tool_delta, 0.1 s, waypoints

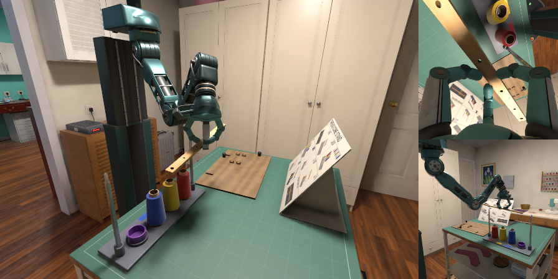R -13 218 583, -2 99 12, -7 -12 99, 26, tips 0 -20 135, 21 12 136, -17 10 134. Base. Camera 452, 0 32 95, 100 0 0

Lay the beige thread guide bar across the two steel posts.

R587469467503500498486t500503498i491495496m505497497 B501500500
